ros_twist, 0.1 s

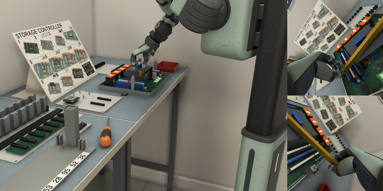R 580 -188 101, 0 0 -100, 87 50 0, 3, tips 13 32 103, 20 48 106, 5 46 105, -8 34 52. L 442 56 101, 0 0 -100, -86 -51 0, 9, tips 12 -29 104, 20 -50 105, 5 -50 105, -8 -34 55. Base. Camera -434 1052 481, 61 -71 -36, -75 -66 2

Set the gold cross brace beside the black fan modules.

right_twist: {linear: {x: 0.000, y: 0.000, z: 0.000}, angular: {x: 0.00, y: 0.00, z: 0.00}}
right_gripper: {position: 0.001}
right_thumb: {thumb_x: 0.000, thumb_y: 0.000, thumb_z: 0.000}
right_index: {index_x: 0.000, index_y: 0.000, index_z: 0.000}
right_middle: {middle_x: 0.000, middle_y: 0.000, middle_z: 0.000}
right_ring: {ring_x: 0.000, ring_y: 0.000, ring_z: 0.000}
left_twist: {linear: {x: 0.000, y: 0.000, z: 0.000}, angular: {x: 0.00, y: 0.00, z: 0.00}}
left_gripper: {position: 0.009}
left_thumb: {thumb_x: 0.000, thumb_y: 0.000, thumb_z: 0.000}
left_index: {index_x: 0.000, index_y: 0.000, index_z: 0.000}
left_middle: {middle_x: 0.000, middle_y: 0.000, middle_z: 0.000}
left_ring: {ring_x: 0.000, ring_y: 0.000, ring_z: 0.000}
cmd_vel: {linear: {x: 0.000, y: 0.000}, angular: {z: 0.00}}
